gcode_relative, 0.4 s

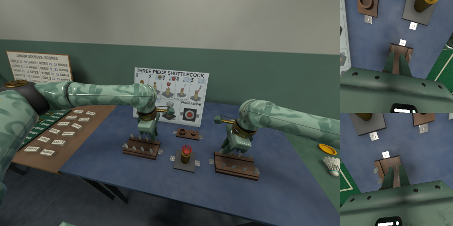R 459 -159 923, 0 13 -99, 100 0 0, 16. L 450 145 943, 1 -10 -100, -100 0 -1, 16. Base. Camera 160 17 1352, 73 15 -66, 20 -98 0

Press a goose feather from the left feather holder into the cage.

T1 G91 G1 X0.5 Y-0.2 Z-2.5 A0.2 B0.2 C0.0 S16.0
